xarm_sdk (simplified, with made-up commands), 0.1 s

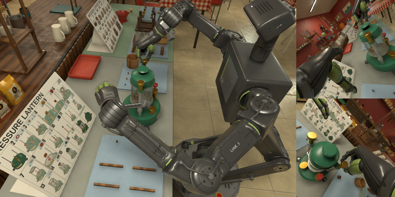R 468 -74 276, 0 -2 -100, 98 17 0, 2, tips 2 34 125, 28 58 126, 7 45 70, -10 42 63, -21 40 57. L 563 188 244, 13 -35 -93, -36 85 -37, 96, tips 15 24 116, 21 -118 117, 4 -118 118, -12 -119 114, -28 -114 95. Base. Camera 411 702 808, 3 -71 -71, -99 -9 5
right.set_servo_cartesian([467.6, -74.5, 276.3, -179.8, 0.9, 100.0])
right.set_gripper_position(20)
right.move_thumb(2.2, 34.1, 124.6)
right.move_index(27.7, 58.1, 125.7)
right.move_middle(6.7, 44.7, 69.8)
right.move_ring(-10.0, 41.8, 62.6)
right.move_little(-21.1, 40.3, 56.7)
left.set_servo_cartesian([563.5, 188.2, 244.0, -158.0, -0.9, -157.5])
left.set_gripper_position(850)
left.move_thumb(15.5, 24.0, 116.2)
left.move_index(20.7, -118.0, 117.0)
left.move_middle(4.4, -118.1, 118.0)
left.move_ring(-12.2, -119.0, 114.1)
left.move_little(-27.6, -114.3, 94.8)
base.move(0.0, 0.0, 0.0)

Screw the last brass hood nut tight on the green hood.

right.set_servo_cartesian([467.5, -74.3, 275.8, -179.7, 0.9, 99.9])
right.set_gripper_position(0)
right.move_thumb(13.7, 41.0, 122.1)
right.move_index(21.6, 51.1, 121.7)
right.move_middle(6.6, 44.7, 69.4)
right.move_ring(-10.0, 41.8, 62.2)
right.move_little(-20.7, 40.4, 56.7)
left.move_thumb(15.5, 24.2, 116.1)
left.move_index(20.6, -118.0, 116.4)
left.move_middle(4.4, -118.3, 118.0)
left.move_ring(-12.2, -119.2, 114.1)
left.move_little(-27.9, -115.7, 93.5)
base.move(0.1, 0.1, 0.0)
